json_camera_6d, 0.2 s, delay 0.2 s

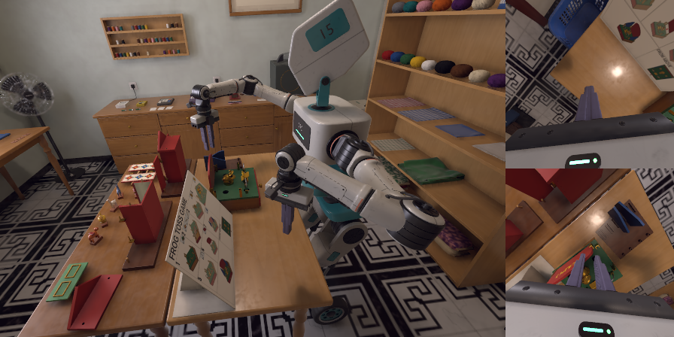R -211 -108 1169, 4 85 53, 65 -43 63, 22. L 108 190 753, 5 85 53, -85 -25 47, 0. Base. Camera 759, -5 -85 -53
{"right": {"position": [-0.211, -0.108, 1.169], "rotation": [-0.757, -0.319, 0.570, 0.652, -0.426, 0.628], "gripper": 0.022}, "left": {"position": [0.108, 0.190, 0.753], "rotation": [-0.525, 0.473, -0.707, -0.850, -0.247, 0.465], "gripper": 0.000}, "base": [0.000, 0.000, 0.000]}

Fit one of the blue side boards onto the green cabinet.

{"right": {"position": [-0.220, -0.141, 1.272], "rotation": [-0.995, -0.015, 0.097, 0.090, -0.533, 0.841], "gripper": 0.022}, "left": {"position": [0.108, 0.190, 0.753], "rotation": [-0.525, 0.473, -0.708, -0.850, -0.246, 0.465], "gripper": 0.000}, "base": [0.000, 0.000, 0.000]}
